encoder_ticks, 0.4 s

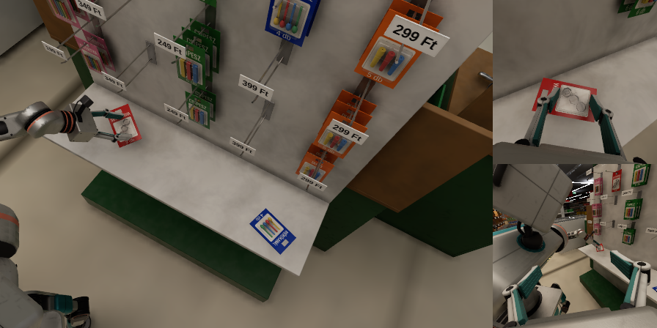R joints 96 41 -13 127 -73 87 -52, 453 -109 416, -27 95 -18, 95 29 11, 144. L joints -18 47 65 135 -143 68 -5, 511 634 90, 71 22 -67, 16 -98 -16, 69. Torso joints 45. Camera 600 -57 1057, 25 41 -88, 94 -30 12
3139,2509,1904,3491,1222,3036,1461,144,1838,2579,2793,3588,417,2818,1989,69,45

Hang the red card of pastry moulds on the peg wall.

3136,2510,1903,3491,1222,3035,1459,144,1776,2483,2837,3582,669,2553,1593,67,46
